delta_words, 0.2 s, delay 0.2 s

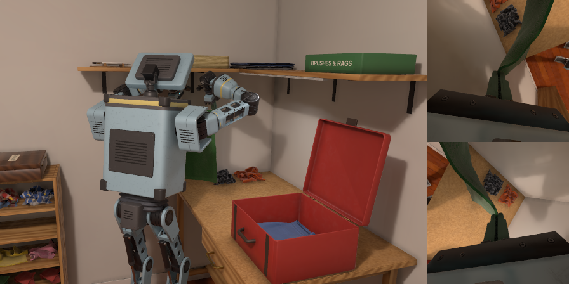R 12 264 2151, 19 88 42, 36 -47 81, 3. L -202 268 2243, 18 88 43, -35 47 -81, 3. Base. Camera 767, 0 21 98, 100 -2 0

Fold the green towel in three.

R right 0 tipaway 0 close 2 L right 0 tipaway 0 close 3 B508489377
